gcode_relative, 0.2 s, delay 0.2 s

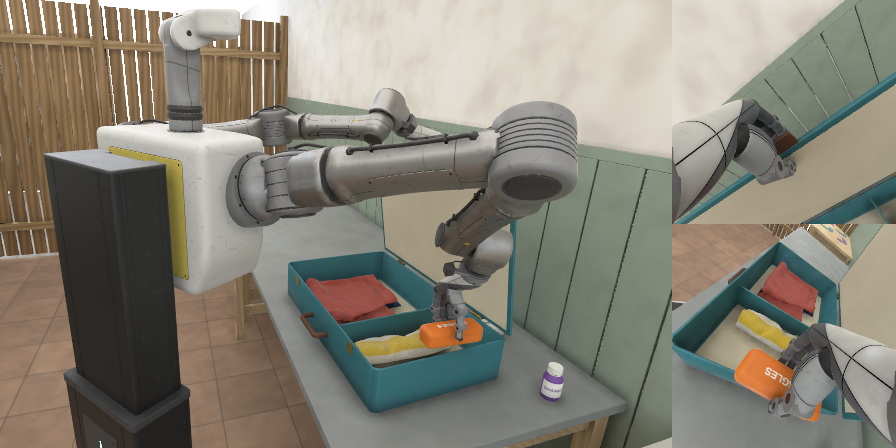R 383 -453 175, -15 -12 -98, 63 76 -19, 48, tips 12 10 134, 25 74 136, 6 75 136, -11 74 132. L 654 -284 470, 23 -14 -96, -80 54 -27, 25, tips 15 -31 134, 25 -72 135, 7 -72 135, -11 -72 132. Base. Camera -488 -707 685, 80 52 -30, 56 -83 5

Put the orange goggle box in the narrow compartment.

T1 G91 G1 X5.7 Y20.2 Z-11.7 A-0.4 B0.4 C1.0 S33.1
T1 M100 (thumb) 0.0 -0.1 -0.9
T1 M100 (index) 0.2 0.0 -1.1
T2 G91 G1 X0.0 Y0.0 Z0.0 A0.0 B0.0 C0.0 S24.0
